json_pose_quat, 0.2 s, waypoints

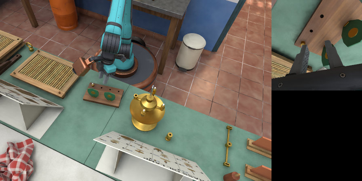R 548 76 105, 21 -14 -97, 57 82 1, 34. Camera 1095 395 890, -56 -14 -81, -34 94 8
{"arm": {"position": [0.548, 0.076, 0.105], "rotation": [0.123, 0.295, 0.947, -0.035], "gripper": 0.034}}

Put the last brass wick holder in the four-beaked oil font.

{"arm": {"position": [0.546, 0.029, 0.080], "rotation": [0.126, 0.288, 0.948, -0.037]}}
